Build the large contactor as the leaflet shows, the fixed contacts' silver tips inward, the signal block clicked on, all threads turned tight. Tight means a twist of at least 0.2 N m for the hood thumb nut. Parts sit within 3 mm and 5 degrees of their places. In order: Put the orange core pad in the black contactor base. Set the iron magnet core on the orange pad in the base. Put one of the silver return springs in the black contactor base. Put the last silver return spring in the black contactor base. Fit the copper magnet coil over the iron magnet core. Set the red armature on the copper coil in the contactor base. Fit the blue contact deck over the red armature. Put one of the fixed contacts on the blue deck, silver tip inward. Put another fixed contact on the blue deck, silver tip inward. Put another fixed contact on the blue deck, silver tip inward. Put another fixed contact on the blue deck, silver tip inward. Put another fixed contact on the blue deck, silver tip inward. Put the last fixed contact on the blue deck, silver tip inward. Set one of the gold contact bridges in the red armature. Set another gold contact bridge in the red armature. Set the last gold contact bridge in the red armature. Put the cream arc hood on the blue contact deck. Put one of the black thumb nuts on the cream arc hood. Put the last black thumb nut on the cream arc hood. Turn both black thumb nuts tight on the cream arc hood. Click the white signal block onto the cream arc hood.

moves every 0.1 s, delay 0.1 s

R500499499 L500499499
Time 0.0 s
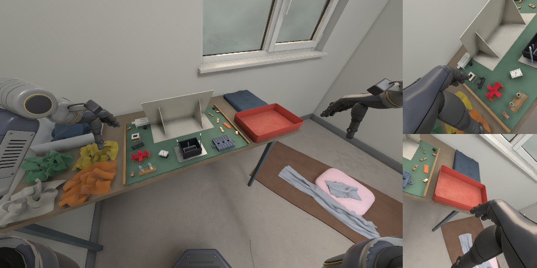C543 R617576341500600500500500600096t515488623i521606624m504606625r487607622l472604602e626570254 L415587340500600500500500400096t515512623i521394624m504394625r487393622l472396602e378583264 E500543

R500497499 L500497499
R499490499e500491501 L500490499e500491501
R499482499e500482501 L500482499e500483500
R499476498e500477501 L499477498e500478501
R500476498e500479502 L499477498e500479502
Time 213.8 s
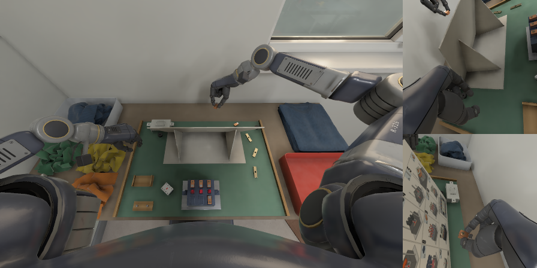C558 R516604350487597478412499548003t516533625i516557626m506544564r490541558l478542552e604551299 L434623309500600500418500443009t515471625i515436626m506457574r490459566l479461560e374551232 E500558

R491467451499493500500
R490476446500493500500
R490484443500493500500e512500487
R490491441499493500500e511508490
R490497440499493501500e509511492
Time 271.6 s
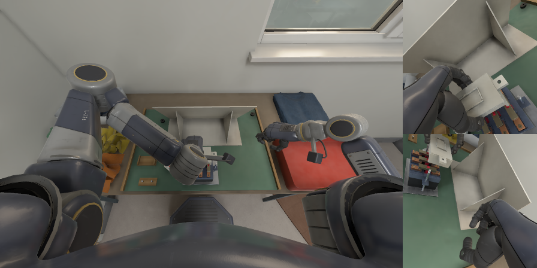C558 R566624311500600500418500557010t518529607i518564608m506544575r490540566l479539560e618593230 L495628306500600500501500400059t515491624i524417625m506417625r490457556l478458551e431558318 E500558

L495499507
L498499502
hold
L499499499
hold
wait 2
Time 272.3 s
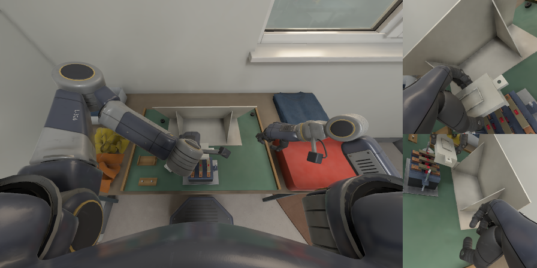C558 R566624311500600500418500557010t518529607i518564608m506544575r490540566l479539560e618593230 L494628308500600500501500400059t515491624i524417625m506417625r490457556l478458551e428557317 E500558

L502493494
L506489487
L511493477e527504506
L515502471e543501506
L511514477e538500504
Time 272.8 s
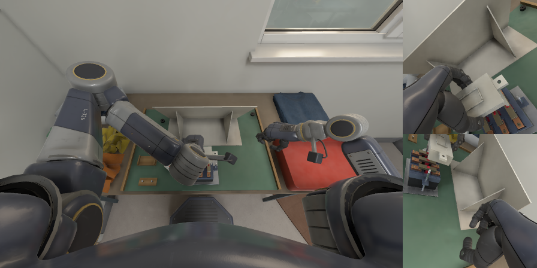C558 R566624311500600500418500557010t518529607i518564608m506544575r490540566l479539560e618593230 L499626299500600500501500400059t515491624i524417625m506417625r490457556l478458551e440558319 E500558

L505521488e523505502
L501519495e509508500
L499512499
L499505500
L499501499
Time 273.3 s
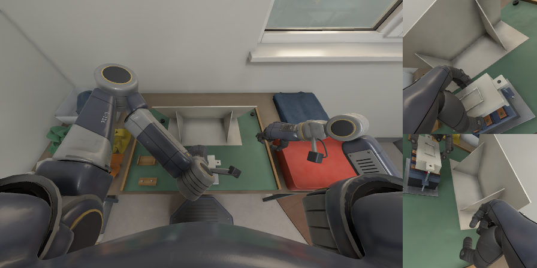C558 R566623311500600500418500557010t518529607i518564608m506544575r490540566l479539560e618593230 L500634296500600500501500400059t515491624i524417625m506417625r490457556l478458551e447560320 E500558

hold
hold
hold
L498501500500501500500
L497503501
L497504501500501499500
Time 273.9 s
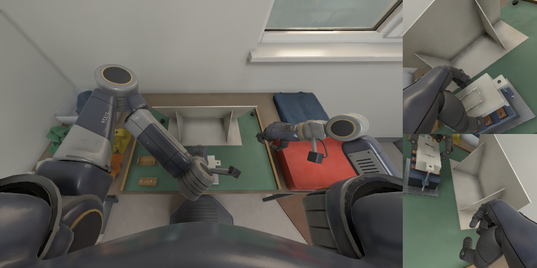C558 R566624311500600500418500557010t518529607i518564608m506544575r490540566l479539560e618593230 L500634297500600500500500400059t515491624i524417625m506417625r490457556l478458551e446561320 E500558

L498503501
L498502500
L498502500
L498502500
L499503499
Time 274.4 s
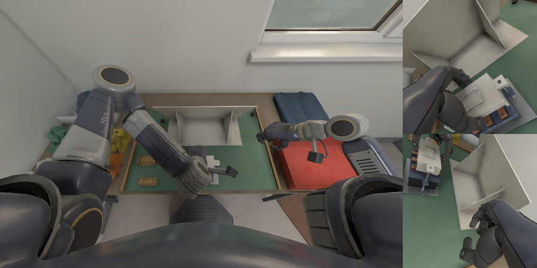C558 R566624311500600500418500557010t518529607i518564608m506544575r490540566l479539560e618593230 L499636298500600500499500400059t515491624i524417625m506417625r490457556l478458551e444561320 E500558

L499504499
L499504499
L499504499
L499504499
L499504499
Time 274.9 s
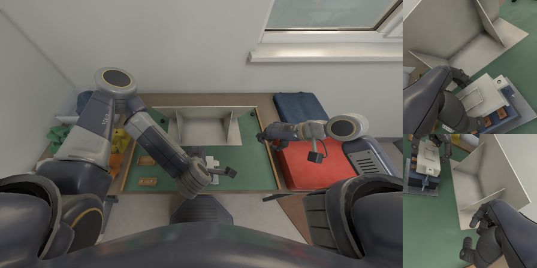C558 R566624311500600500418500557010t518529607i518564608m506544575r490540566l479539560e618593230 L499639298500600500499500400059t515491624i524417625m506417625r490457556l478458551e445563320 E500558

L499504499
L500504498e504499500
Le503499500
L499502499
hold
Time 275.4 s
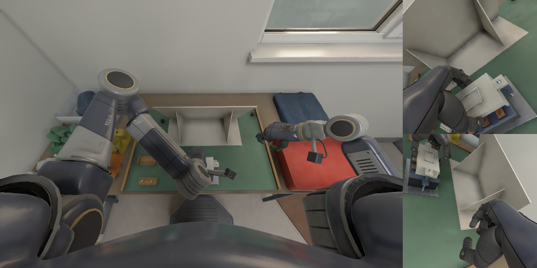C558 R566624311500600500418500557010t518529607i518564608m506544575r490540566l479539560e618593230 L499641297500600500499500400059t515491624i523417625m506417625r490457556l478458551e446564320 E500558

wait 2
Rt500499502i499502503m500500501
Rt501491510i499512512m499502515
Rt500476517i500526517m499515536
Rt498465514i504535512m499547547
Rt498468506m501559534
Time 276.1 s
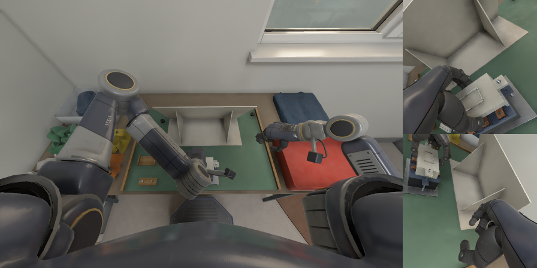C558 R566624311500600500418500557038t518514621i517584624m505549601r490540566l479539560e618593230 L499641298500600500499500400059t515491624i523417625m506417625r490457556l478458551e445564320 E500558

Rt498481500i505514499m501544514
Rt499492499i504505499m501524501
hold
hold
hold
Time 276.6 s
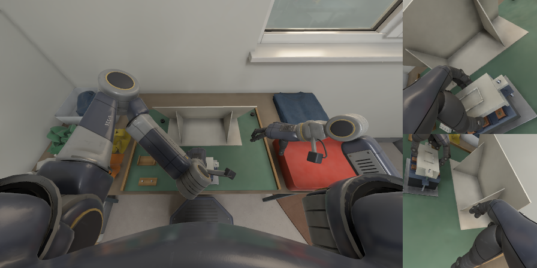C558 R566624311500600500418500557096t515488623i524606624m506606625r490540566l479539560e618593230 L499641298500600500499500400059t515491624i523417625m506417625r490457556l478458551e445564320 E500558

Lt500480498i500510499m499510498
Lt500491500i500505500m500504500
Lt500501500i500499500m500499500
Lt500502500i500498500m500498500
Lt500502500i500497500m500497500
Lt500503500i500496500m500496500
Lt500505500i500495500m500494500r500502502l500501501
Lt500503500r500502506l501502505
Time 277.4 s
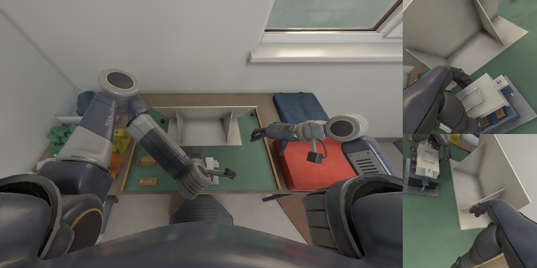C558 R566624311500600500418500557096t515488623i524606624m506606625r490540566l479539560e618593230 L499641298500600500499500400069t515496624i524412625m506412625r490458556l478458551e445564320 E500558

Lr500500505l500501504
Li500499500r500501503l501502506
Lr500500502
Lr500500502e497506499
Lr500500502l500500502e493513498
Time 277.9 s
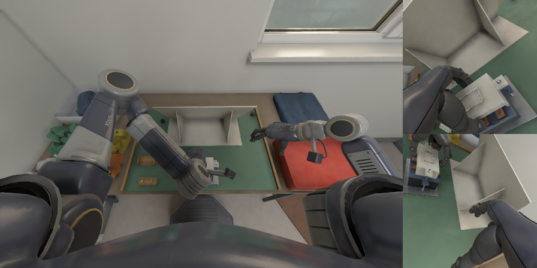C558 R566624311500600500418500557096t515488623i524606624m506606625r490540566l479539560e618593230 L499641298500600500499500400073t515498624i524410625m506409625r490459562l479461558e445565319 E500558

Lr500500502e491517497
R500499504t500506501i500491501m500493500 L499495499r500500502
R502499514500502500500t500511501i500486501m500487500 L499484499r500500502
R505500526500504500500t500514501i500487500m500487500 L499474501500502500500
R508500538500506500500t500513500i500489500m500488500e506494533 L497470505500507500500e482475500
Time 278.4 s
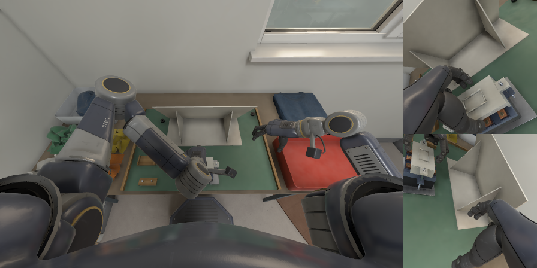C558 R567624318500600500420500560080t516498624i524592625m506595625r490540566l479539560e619593236 L499634298500600500498500400073t515498624i524410625m506409625r490459565l478461559e441566319 E500558

R509499548500507500500t499512500i500488500m501488500e506492540 L490467511500512500500t500499500e465465496
R509500554501507500500t499513500i500487500m501488500e503492545 L478464516500516500500e436464486
R508502555501507500500t500513500i500488500m500488500e499493544 L467465518500518500500e415467468
R508503551501507499500t500511500i500495500m500488500e496494541 L461472517500518499500e410470451
R508504547501507499500t500508500i500495500m500495500e494494536 L459480515500518499500
